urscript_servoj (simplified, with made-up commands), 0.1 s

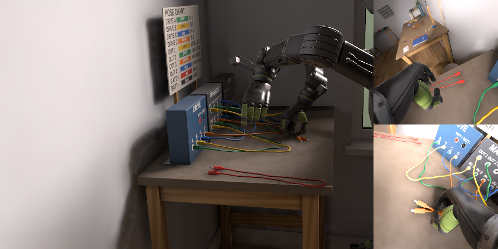R joints 100 41 -110 137 -133 58 -90, 354 -41 3, -9 17 -98, 91 42 -1, 0, tips 17 36 107, 19 50 108, 7 43 71, -10 40 63, -21 39 57. L joints 128 42 -121 111 -94 104 -27, 469 284 137, 24 0 -97, 1 -100 0, 9, tips 18 -30 106, 18 -65 108, 7 -43 74, -10 -40 66, -22 -39 59. Torso joints 256. Base. Camera 201 1583 504, 32 -91 -26, -95 -31 -7
right: servoj([1.7391, 0.7210, -1.9278, 2.3983, -2.3131, 1.0137, -1.5700])
right: rq_move(255)
right: set_thumb([0.017, 0.036, 0.107])
right: set_index([0.019, 0.050, 0.108])
right: set_middle([0.007, 0.043, 0.071])
right: set_ring([-0.010, 0.040, 0.063])
right: set_little([-0.021, 0.039, 0.057])
left: servoj([2.2340, 0.7257, -2.1116, 1.9341, -1.6430, 1.8119, -0.4628])
left: rq_move(230)
left: set_thumb([0.018, -0.030, 0.106])
left: set_index([0.018, -0.065, 0.108])
left: set_middle([0.007, -0.043, 0.074])
left: set_ring([-0.010, -0.040, 0.066])
left: set_little([-0.022, -0.039, 0.059])
set_torso([0.256])
set_base([0.000, 0.000, 0.0000])

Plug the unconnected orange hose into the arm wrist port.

right: servoj([1.7406, 0.7222, -1.9273, 2.3986, -2.3112, 1.0134, -1.5711])
right: set_thumb([0.019, 0.053, 0.097])
right: set_index([0.022, 0.037, 0.098])
right: set_middle([0.007, 0.043, 0.068])
right: set_ring([-0.010, 0.040, 0.061])
right: set_little([-0.020, 0.040, 0.054])
left: set_thumb([0.017, -0.030, 0.106])
left: set_index([0.017, -0.064, 0.107])
left: set_ring([-0.010, -0.041, 0.066])
left: set_little([-0.021, -0.039, 0.059])
set_base([0.000, 0.000, -0.0001])
